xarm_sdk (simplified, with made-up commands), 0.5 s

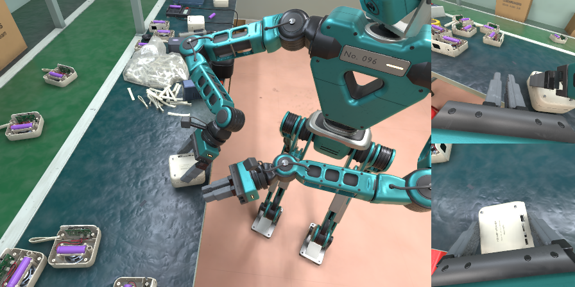R 429 -359 809, 41 -47 -78, -75 -66 0, 90. L 498 -236 842, 61 -72 -33, -76 -65 0, 13. Camera 845 -26 1464, -60 -33 -73, -50 86 2
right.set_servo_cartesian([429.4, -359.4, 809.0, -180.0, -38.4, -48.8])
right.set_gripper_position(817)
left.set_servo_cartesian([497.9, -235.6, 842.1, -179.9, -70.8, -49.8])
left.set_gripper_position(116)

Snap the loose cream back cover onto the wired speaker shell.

right.set_servo_cartesian([428.5, -359.8, 813.4, -179.8, -38.0, -48.9])
right.set_gripper_position(727)
left.set_servo_cartesian([499.6, -236.6, 841.0, -180.0, -70.6, -49.7])
